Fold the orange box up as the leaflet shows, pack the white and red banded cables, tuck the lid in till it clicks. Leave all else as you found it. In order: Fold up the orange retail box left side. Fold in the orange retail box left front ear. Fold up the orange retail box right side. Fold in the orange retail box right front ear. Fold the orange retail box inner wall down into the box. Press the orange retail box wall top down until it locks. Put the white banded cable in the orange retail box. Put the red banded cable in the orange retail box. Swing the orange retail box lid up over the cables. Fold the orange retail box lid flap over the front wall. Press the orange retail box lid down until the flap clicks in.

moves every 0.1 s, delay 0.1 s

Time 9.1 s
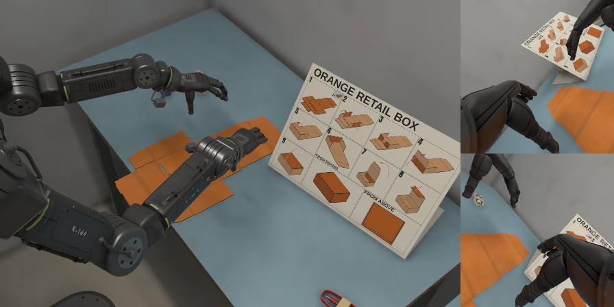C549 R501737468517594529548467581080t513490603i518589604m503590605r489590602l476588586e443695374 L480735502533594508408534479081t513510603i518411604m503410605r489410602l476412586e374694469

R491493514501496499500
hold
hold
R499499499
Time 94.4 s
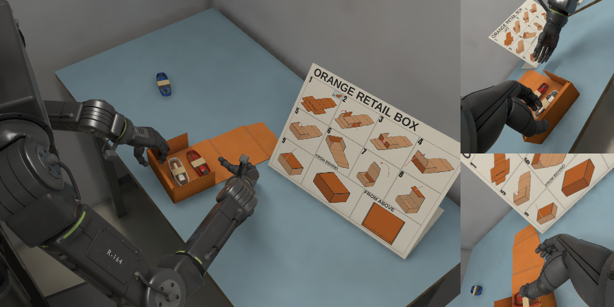C549 R498747459451524584574563525064t513501604i518578606m503578605r489578602l477576591e461707355 L447745461505600502405505470026t512480604i518442605m503441605r489440602l477439592e351713478

hold
hold
hold
hold
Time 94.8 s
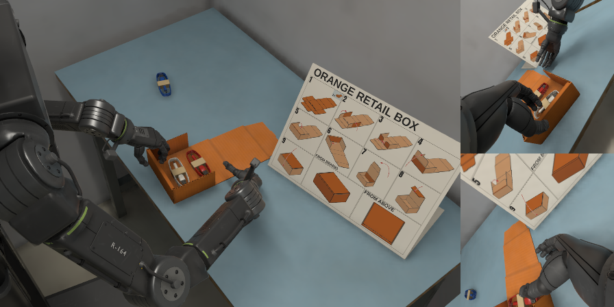C549 R500751459450524583569570521064t513501604i518578606m503578605r489578602l477576591e462707358 L447745461505600501405505470026t512480604i518442605m503441605r489440602l477439592e351713478

hold
hold
L498500499
R500499499 L497500499
hold
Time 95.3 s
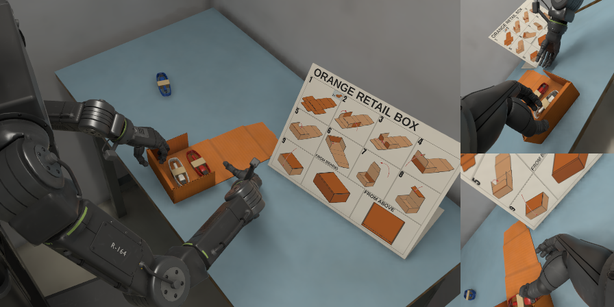C549 R500751459450525583569570521064t513501604i518578606m503578605r489578602l477576591e462707358 L446746461505600501405505470026t512480604i518442605m503441605r489440602l477439592e351713477

hold
hold
R499500500 L505513503t500498500i500502500m500502500r500504500l500503500
L510527506t500492500i500507500m500508500r500509500l500509500
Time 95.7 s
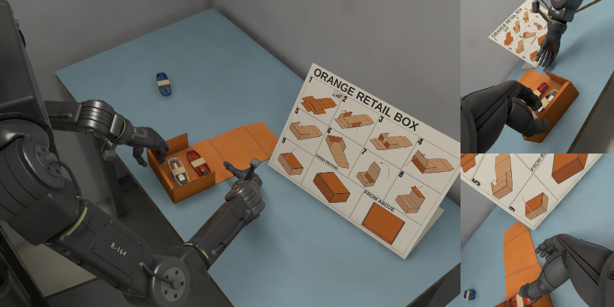C549 R500751459450525583569569521064t513501604i518578606m503578605r489578602l477576591e462707358 L447748461505600502405505470024t512479604i518443605m503443605r489442603l477441592e351713478

R499500501500501500500 L509539506t500496500i500503500m500502500r500505500l500505500e507501502
L504541503t501486497i500506499m500503499r500504500l500504500e504501501
R499500500 L500530501t500498500i500503500m500504500r500504500l500503500
Lt500498501i500503501l500504500
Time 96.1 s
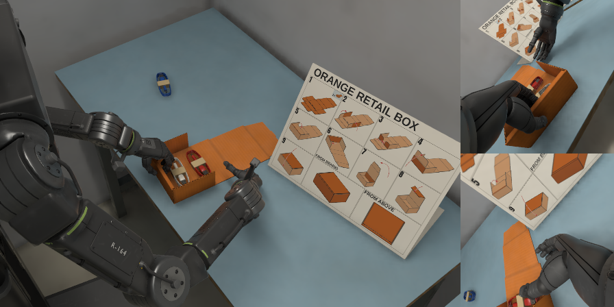C549 R500752460451525584569570520064t513501604i518578606m503578605r489578602l477576591e462707358 L449760462505600501405505470010t513471604i518448605m503448605r489449603l476447592e352713478

Lt500506501i500498500m500504500
L499500499t501493498i500504498m500501499r500503499l501503500
Lt502481492i500510496m500503498
Lt504470485i499517494m500507497
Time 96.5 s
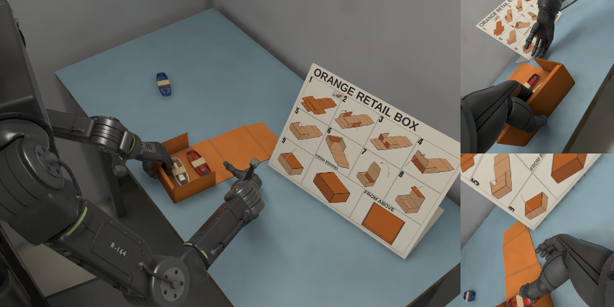C549 R500752459451525584569570520064t513501604i518578606m503578605r489578602l477576591e462707358 L449761462505600502405505470006t513468603i518449604m503451604r489452602l477450592e352713478

Lt504471484i499519493m500508497r500502500l500502500
L499499500500500499500t503473485i499520491m501509496
L497496499503500494500t502474486i498520491l500502500
L496491498507500489500t501477488i497517493m500507497r501504498
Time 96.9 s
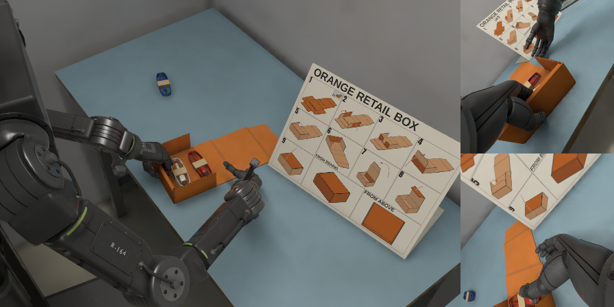C549 R500752459451525584569570520064t513501604i518578606m503578605r489578602l477576591e462707358 L449760462507600502405508470003t514466603i517450605m504451604r489453602l477452592e351713477

L494488496509500485500t502480490i500516494
L494487496510500484500t501482492i500515494m500506497
L493488496510500483500t501485494i501513495r500501500
L494488497510500483500t499487495i501512496m501505498
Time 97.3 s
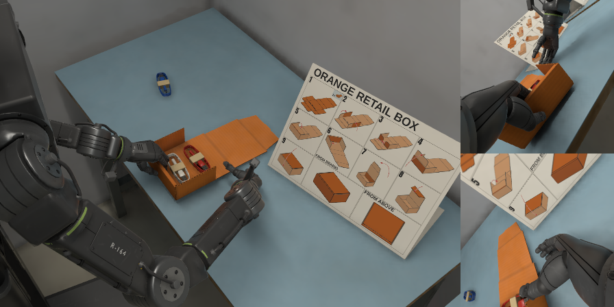C549 R500752459451525584569570520064t513501604i518578606m503578605r489578602l477576591e462707358 L448756462525596513408528472004t514466603i517448605m503452604r489454601l477453592e343711472

L494488496510500483500t499489496m500504498
R498499502 L494489496510500484500t499489496
R491499513 L495492497507500489500t499490496i499511496
R483499526 L497496498503500495500
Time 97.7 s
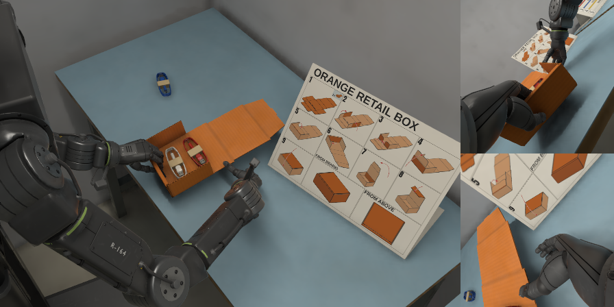C549 R499752461451524584569570520064t513501604i518578606m503578605r489578602l477576591e462707359 L447752461542588523415547476004t514467603i518449605m503451605r489453602l477453592e337708463

R478500535 L501502501498500503500m501504498
R478500537 L503507503494500510500
R484500526 L504510504491500515500t499488496i499511496r501502499
L504511502490500516500
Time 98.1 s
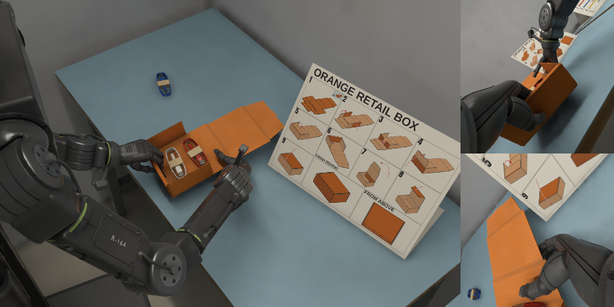C549 R492752473451524584569570520064t513501604i518578606m503578605r489578602l477576591e460708367 L447754462534592519412538473005t513468603i518449605m504451605r489454602l477453592e340709466

L504511501490500517500
Ri500499499 L504511501490501517500
L505511502490501517500r500501500e526507522
Ri499499499 L504510503491501516500e525506519
